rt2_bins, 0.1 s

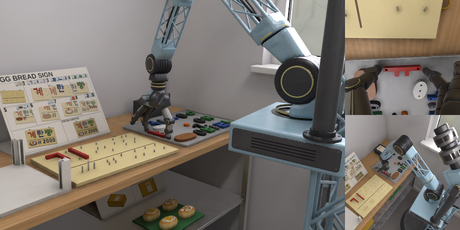R 653 -78 26, 1 0 -100, 98 -18 1, 107, tips 0 -66 176, 30 124 157, 0 64 178, -30 122 159. Camera -266 1140 490, 55 -80 -25, -82 -58 3

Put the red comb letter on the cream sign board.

0 128 128 128 128 128 128 91 128 130 128 128 128 128 128 126 128 128 128 128
